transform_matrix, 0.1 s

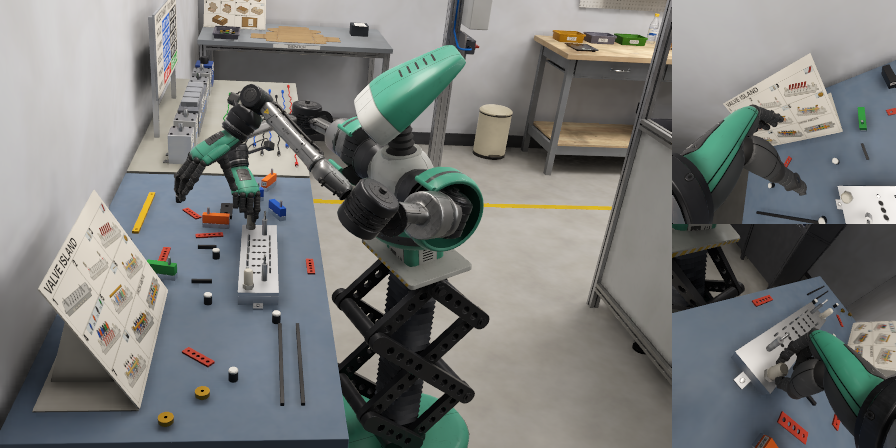R 370 -243 74, 0 2 -100, -1 100 2, 5, tips 11 33 124, 21 61 126, 6 45 70, -10 42 62, -21 40 56. L 569 54 302, 0 0 -100, -100 0 0, 96, tips 15 12 123, 21 -106 124, 4 -106 125, -13 -107 122, -28 -104 102. Base. Camera 925 1389 897, -40 -80 -44, -91 42 7
right matrix: -1.000 -0.013 -0.002 0.370 -0.013 1.000 0.018 -0.243 0.001 0.018 -1.000 0.074; gripper: 0.005; thumb: 0.011 0.033 0.124; index: 0.021 0.061 0.126; middle: 0.006 0.045 0.070; ring: -0.010 0.042 0.062; little: -0.021 0.040 0.056
left matrix: 0.000 -1.000 0.000 0.569 -1.000 0.000 -0.001 0.054 0.001 0.000 -1.000 0.302; gripper: 0.096; thumb: 0.015 0.012 0.123; index: 0.021 -0.106 0.124; middle: 0.004 -0.106 0.125; ring: -0.013 -0.107 0.122; little: -0.028 -0.104 0.102
base: 0.000 0.000 0.000

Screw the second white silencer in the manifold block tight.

right matrix: -1.000 -0.012 -0.001 0.370 -0.012 1.000 0.017 -0.244 0.001 0.017 -1.000 0.074; gripper: 0.000; thumb: 0.021 0.049 0.119; index: 0.020 0.042 0.118
left matrix: 0.000 -1.000 0.001 0.569 -1.000 0.000 -0.001 0.054 0.001 -0.001 -1.000 0.302
